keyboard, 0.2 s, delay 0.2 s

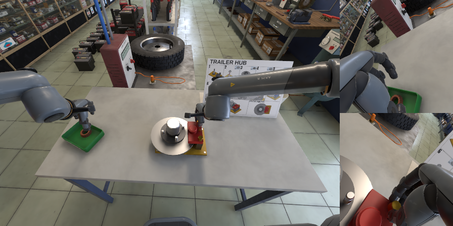R 133 514 398, -1 100 -2, 5 2 100, 11, tips 15 33 123, 25 60 125, 6 60 123, -14 43 56. L -320 443 350, -1 100 1, 29 1 -96, 29, tips 18 -16 108, 27 -78 109, 6 -44 75, -13 -40 66. Head -2 49. Camera 1480, 0 75 66, 100 0 0

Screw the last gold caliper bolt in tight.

R> f1 w1 e24 x11
